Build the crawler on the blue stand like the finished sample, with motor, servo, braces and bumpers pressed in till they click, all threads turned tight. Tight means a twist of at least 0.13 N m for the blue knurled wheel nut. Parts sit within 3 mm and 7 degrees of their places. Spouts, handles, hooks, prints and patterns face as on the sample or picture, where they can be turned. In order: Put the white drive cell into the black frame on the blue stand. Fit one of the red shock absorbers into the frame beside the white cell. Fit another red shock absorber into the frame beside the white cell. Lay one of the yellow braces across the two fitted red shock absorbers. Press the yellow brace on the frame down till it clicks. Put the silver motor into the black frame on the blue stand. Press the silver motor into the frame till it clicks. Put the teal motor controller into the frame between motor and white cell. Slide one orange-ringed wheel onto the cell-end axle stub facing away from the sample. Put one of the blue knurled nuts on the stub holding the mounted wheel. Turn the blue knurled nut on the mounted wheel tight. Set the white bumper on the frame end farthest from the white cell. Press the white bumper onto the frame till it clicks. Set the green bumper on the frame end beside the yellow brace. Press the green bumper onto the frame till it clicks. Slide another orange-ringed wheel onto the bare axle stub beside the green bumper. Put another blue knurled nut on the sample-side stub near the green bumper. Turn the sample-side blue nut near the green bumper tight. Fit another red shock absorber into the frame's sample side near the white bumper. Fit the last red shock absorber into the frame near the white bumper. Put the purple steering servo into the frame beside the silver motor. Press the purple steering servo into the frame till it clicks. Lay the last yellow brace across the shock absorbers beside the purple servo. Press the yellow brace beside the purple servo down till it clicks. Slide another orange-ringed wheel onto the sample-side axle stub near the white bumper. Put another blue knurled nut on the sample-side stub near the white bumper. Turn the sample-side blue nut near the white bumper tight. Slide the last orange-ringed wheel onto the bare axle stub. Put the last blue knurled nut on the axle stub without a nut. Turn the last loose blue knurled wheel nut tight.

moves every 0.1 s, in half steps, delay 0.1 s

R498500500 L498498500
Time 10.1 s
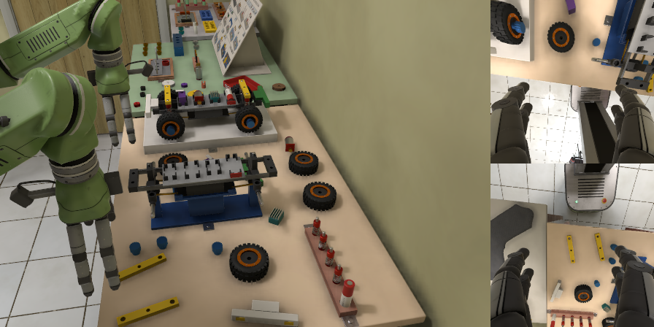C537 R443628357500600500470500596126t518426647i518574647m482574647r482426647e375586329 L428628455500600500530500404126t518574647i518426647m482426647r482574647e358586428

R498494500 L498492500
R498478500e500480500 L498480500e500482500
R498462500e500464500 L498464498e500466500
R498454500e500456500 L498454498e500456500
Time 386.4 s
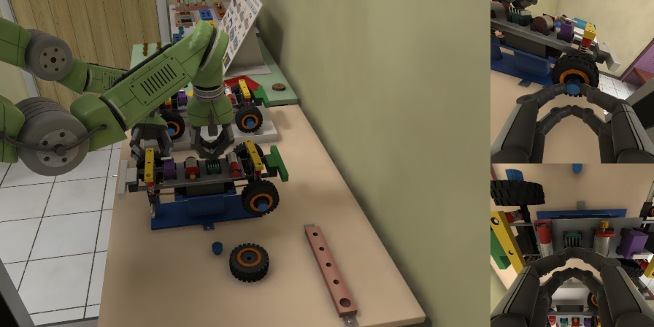C537 R482634435499599516402502482000t518497644i518505645m482505645r482496645e427587375 L443656453520540411407480470015t519517646i518485646m482495642r482505642e390588459

L506500501510510457500
L508500501512510453500
L506498501514508453500
L506496501512508457500
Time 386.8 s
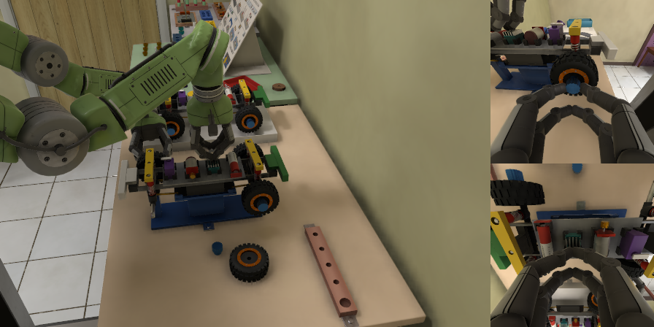C537 R482634435499599516402501482000t518497644i518505645m482505645r482496645e427587375 L445656453528539412404517477015t519516646i518485646m482495642r482505642e388591456

L504496500508506473500
L502496500503502488500
hold
L500498498
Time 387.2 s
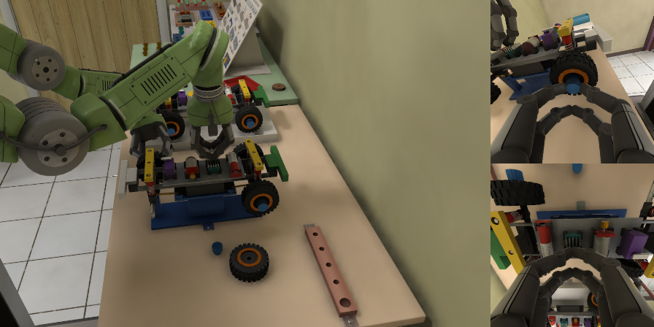C537 R482634435499599516402501482000t518497644i518505645m482505645r482496645e427587375 L445656453529539413406526480015t519516646i518485646m482495642r482505642e387592455

L500498498500498502500t499481492i500529486m500519490r500482490
L498498498497498510500t500493497i500510496m500507497r500493497
L498498498494496520500t500501500i500499500m500499500r500501500
L496500498491494531500t500501500i500499500r500501500
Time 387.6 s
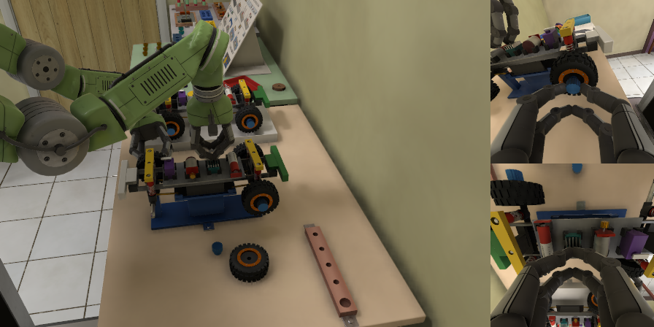C537 R482634435499599516402502482000t518497644i518505645m482505645r482496645e427587375 L445656453528539412404518478018t519518647i518484647m482494643r482506643e387591456

L494500497489492539500t500501500i500498500m500499500r500501500
L494500497488490543500t500501500i500498500m500498500r500502500
L494498497488490543500t500499500i500501500m500496504r500504504e511492511
L494498497491492537500t500492497i500511496m500502500r500498500
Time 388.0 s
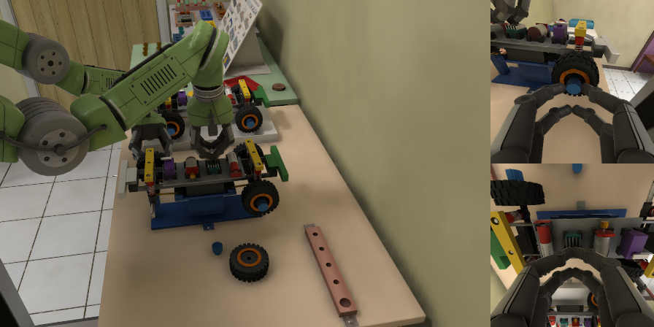C537 R482634435499599516402502482000t518497644i518505645m482505645r482496645e427587375 L443656453522539411406484470021t519520647i518482647m482490645r482510645e390589458

L496498498494494528500t500479491i500529486m500521490r500479490
Lt500469483i500542473m500536474r500464474
L500500500500500504500t500467481i500544469m500535473r500465473
Lm500535473r500465473
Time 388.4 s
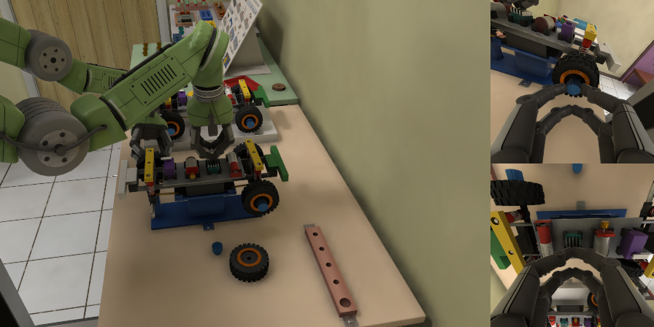C537 R482634435499599516402501482000t518497644i518505645m482505645r482496645e427588375 L443656453519539410408475469015t519517646i518485646m482495643r482505642e391588459

Lm500534475r500466475
hold
L500500500500500496500
L502500500504504480500
L504500500509506465500
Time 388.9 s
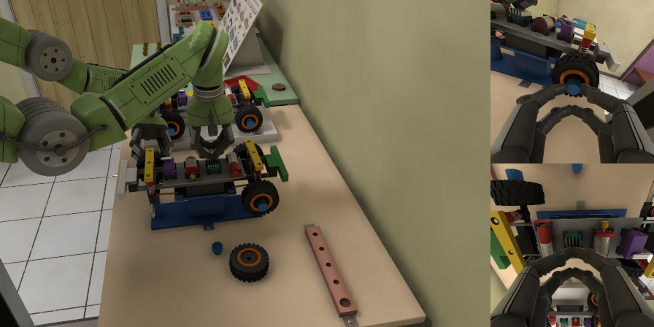C537 R482634435499599516402502482000t518497644i518505645m482505645r482496645e427588375 L443656453520539410406480470015t519516645i518485646m482496643r482505642e390589459

L506500501512508457500
L506500501512510455500
L506498501512510455500
L506498501512508457500
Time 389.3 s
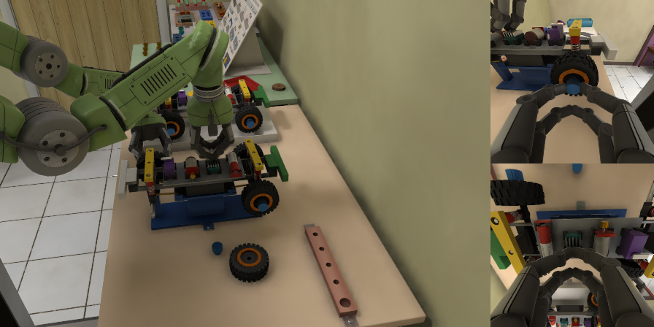C537 R482634435499599516402502482000t518497644i518505645m482505645r482496645e427588375 L445655453527539412404513477015t521516645i518485646m482496643r482505642e388591456

L502500500508504473500
hold
hold
L500500500t497470483i501544469
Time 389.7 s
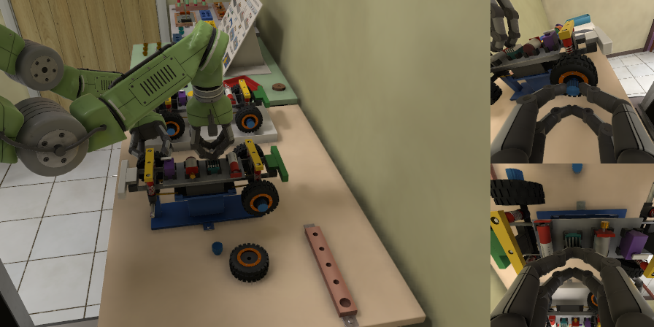C537 R482634435499599516402502482000t518496644i518505645m482505645r482496645e427588375 L445655453530539413406526479014t521515645i518485646m482496643r482505642e386592455

hold
hold
hold
Lt499473486i501539475m500530479r500470479
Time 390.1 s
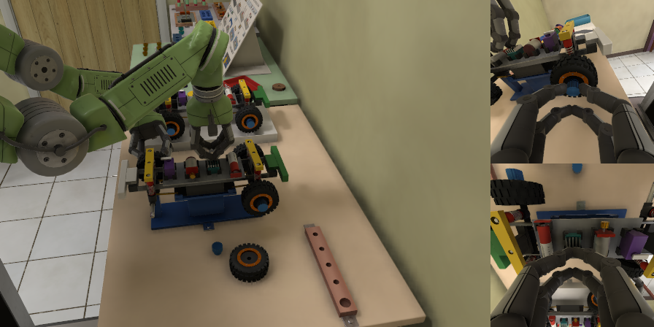C537 R482634435499599516402502482000t518496644i518505645m482505645r482496645e427588375 L445655453530539413406525479014t520516645i518486646m482496643r482505642e386592455

Lt499488495i501518492m500514493r500486493
Lt500501500i500500501m500499500r500501500
Lt500501500i500499500m500498500r500502500
Lt500501500i500499500m500497500r500503500
Lt500501500i500498500m500497500r500503500
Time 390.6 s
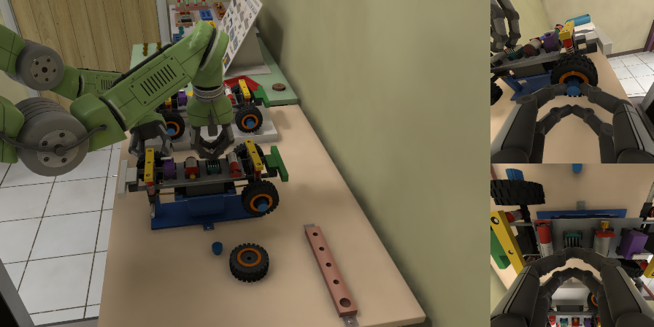C537 R482634435499599516402502482000t518497644i518505645m482505645r482496645e427588375 L445655453530539413406526479019t520518646i518484647m482493643r482507643e386592455

Lt500502500i500498500
Li500498499
Lt499501499i500499499
Lt499500500i500499500m500496501r500504501
Li500498501m500491502r500508502
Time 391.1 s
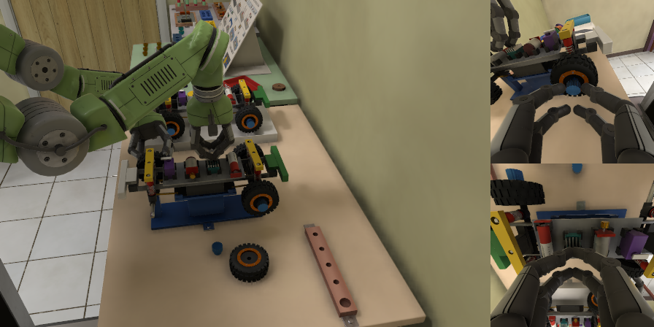C537 R482634435499599516402501482000t518497644i518505645m482505645r482496645e427588375 L445655453530539413406526479023t519520645i518482646m482490643r482510643e386592455

Lt499500501r500509502
Lm500492502r500507502
Rr500540468 Li500499500r500505502
R494508495t500523486i500466477m500466476r500533476 L498500504m500497501
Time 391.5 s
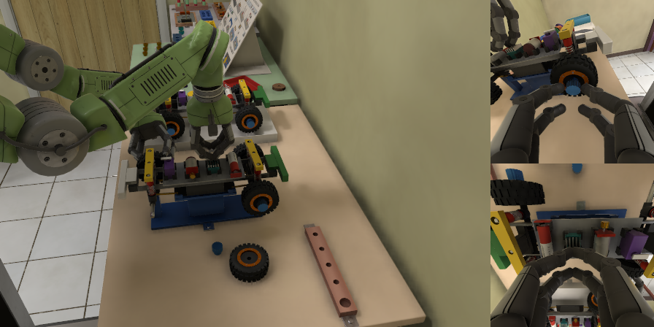C537 R482634435499599516402501482000t518497644i518505645m482505645r482496645e427588375 L445655453530539413406526479024t518520646i518480647m482481646r482519646e386592455

R494498495t500510495i500482492m500483491r500517491 L497498512i500502500m500500501r500500501
R497492492t500492501i500506501m500506500r500494500 L500488524t500496501i500505500m500503501r500495500
R501488488t500484501i500515501m500516501r500484501 L509478535502500500500m500504500
R506484472500506500500t500479501i500521501m500521501r500479501 L533468541512500503500t500496500i500505500m500505500r500495500
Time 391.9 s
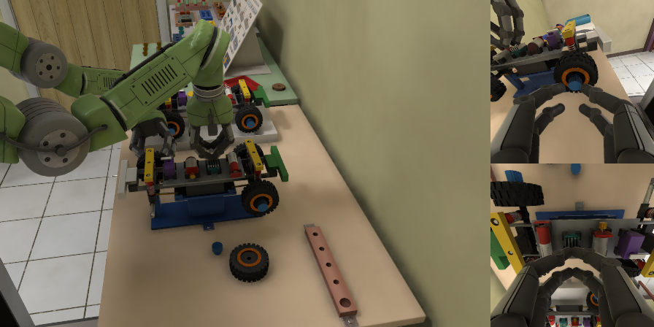C537 R482633434498599516402500482003t518490645i518509645m482509645r482491645e427587374 L446653459530539413406525479019t518518647i518483647m482482647r482517647e388591458

R514486451500512500500t500478501i500523501m500523501r500477501 L561462541525500510500t500494500i500505500m500505500r500495500
R522488430498530498500t500480501i500521501m500521501r500479501 L579458535539498517500t500494500i500505500m500505500r500495500
R530492412498552498500t500482500i500520500m500520500r500480500 L586462524550496520500i500505500m500505500r500495500
R532496408498564498500t500482500i500520500m500520500r500480500 L585462510556496521500t500495500i500505500m500505500r500495500
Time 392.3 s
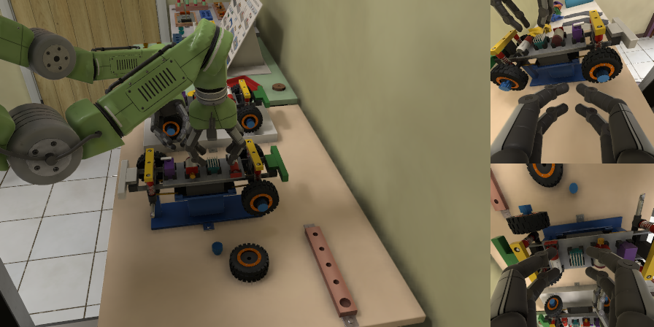C537 R488630418503599515401502511060t518461647i518537647m482538647r482463647e425589367 L463645467523568430403518485006t518511647i518489647m482488647r482511647e393587459

R530498410498570498500t500484500i500518500m500517500r500482500 L579462497556494521500t500494500i500505500m500505500r500495500
R527504416500572498500i500512500r500488500 L566460480553494519500i500505500m500505500r500495500
R527510418500570496500 L549460464549494518500t500495500i500505500m500505500r500495500
R525522422502570496500 L529462444549494518500t500494497i500509496m500509496r500491496
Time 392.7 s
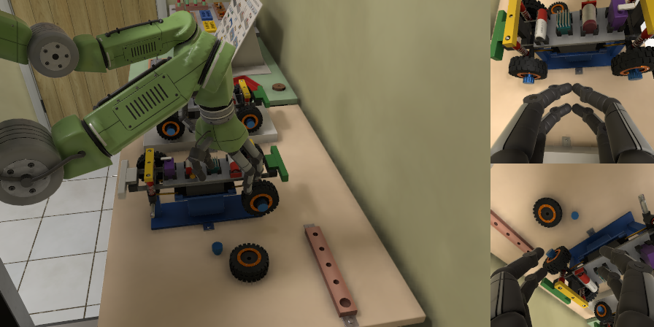C537 R495632400512599511419503559088t518448647i518552647m482551647r482448647e421590360 L476638463513591462401509486000t518506647i518493648m482493647r482506647e398583454

R524534430505568494500 L510466429549494518500t500482490i500525486m500524486r500476486
R521550440505566494500 L495470419551496517500t500485492i500522488m500521489r500479489
R519562449507564495500 L483474418551496517500t500491496i500513494m500512495r500488495e500490460
R513574465507554495500e487516491 L480476412547494516500t500497499i500505498m500504499r500496499e503490462
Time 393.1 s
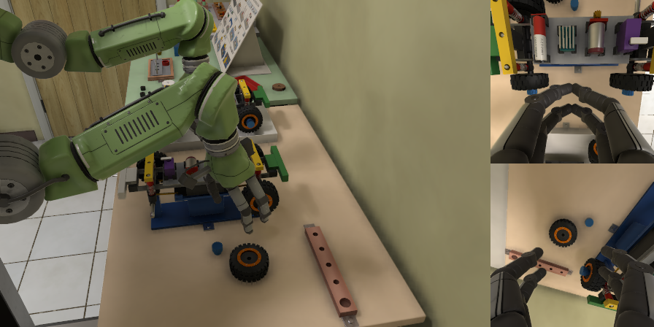C537 R499641389519598509452502588088t518448647i518552647m482551647r482448647e417594355 L475633449503600494401503485000t518505646i518494647m482494646r482505646e397580445

R508580479505540494500e481522490 L478480410541494514500m500504498r500496498
R503566490503524494500 L481490424527498508500t500497498i500505498
R500546496502510496500 L485504446512498505500t500497498
R500522502 L491508469502498502500i500505498m500504498
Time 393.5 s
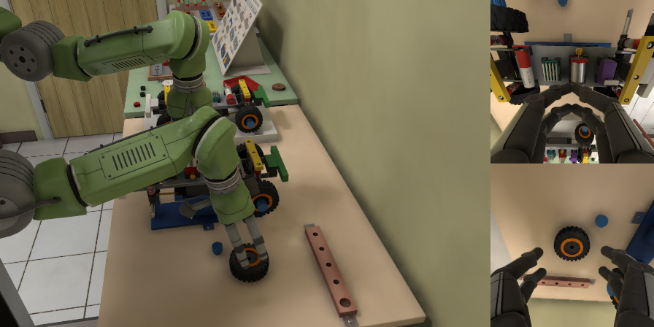C537 R501655386523597507471500596088t518448647i518552647m482551647r482448647e414598353 L472630434497599516401500483000t518506646i518493647m482493646r482506646e398578439

L493512487500500502500r500496498
L496512498
R496500500 L498512500t500497498
L498512500
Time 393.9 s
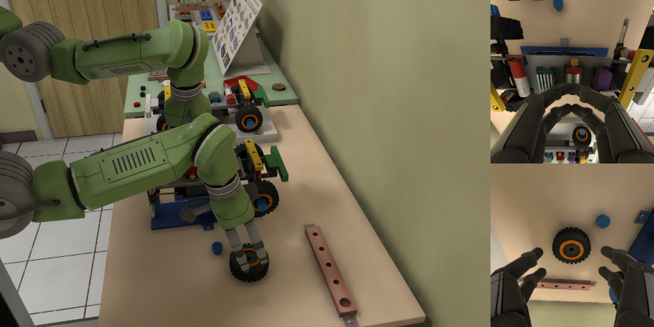C537 R501656386523597507471500596088t518448647i518552647m482551647r482448647e414598353 L471633432496599516401499483000t518506646i518494647m482493646r482506646e398579438

L498512500i500504498
L498518500t500495497i500508496m500507496r500493496
L498522500t500494498m500508496r500492496
L498522500
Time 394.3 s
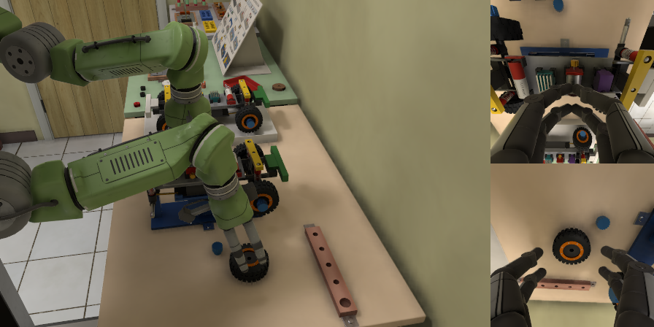C537 R500656386524597507471500596088t518448647i518552647m482551647r482448647e414598353 L471633432497599516401499483000t518506645i518494646m482494646r482505646e399579439

Li500509497m500508497r500492497
L498522502t501493499
hold
Lt501494499i500508497
Lt501493498i500510496m500509497r500491497
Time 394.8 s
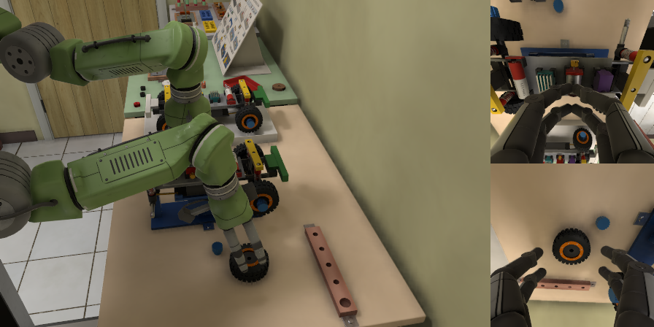C537 R500656386524597507471500596088t518448647i518552647m482551647r482448647e414598353 L471633432497599515401499483000t518506646i518494647m482494646r482505646e399579439

R504502500 Lt501493498
R508504501
Lr500491496
hold
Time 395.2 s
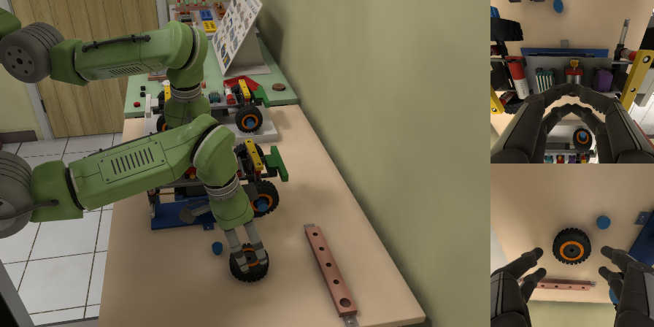C537 R501656386524597507470500596088t518448647i518552647m482551647r482448647e415598354 L471633432497599515401499483000t518506646i518494647m482494647r482505647e399579439

hold
R504506500
R506514501
R508526501
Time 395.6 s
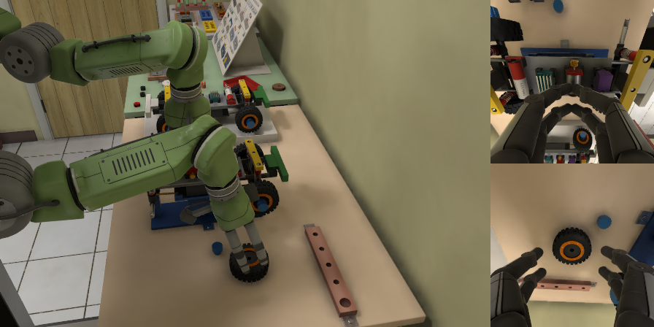C537 R501658386524597507471500596088t518448647i518552647m482551647r482448647e415598354 L471633432497599515401499483000t518506646i518494647m482494647r482505647e399579439

R508538501
R508544501
R508540501
R506530501
